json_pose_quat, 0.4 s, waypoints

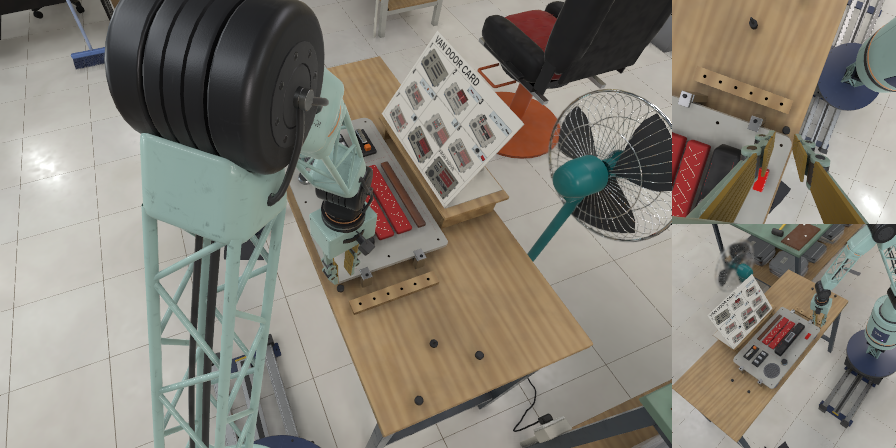R 422 -371 107, 0 0 -100, -21 98 0, 35. Base. Camera -38 -177 1036, 53 -21 -82, -36 -93 0
{"arm": {"position": [0.422, -0.371, 0.107], "rotation": [0.002, -0.103, 0.995, 0.001], "gripper": 0.035}, "base": [0.000, 0.000, 0.000]}

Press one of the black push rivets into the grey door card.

{"arm": {"position": [0.401, -0.368, 0.088], "rotation": [0.000, 0.001, 1.000, -0.002]}}
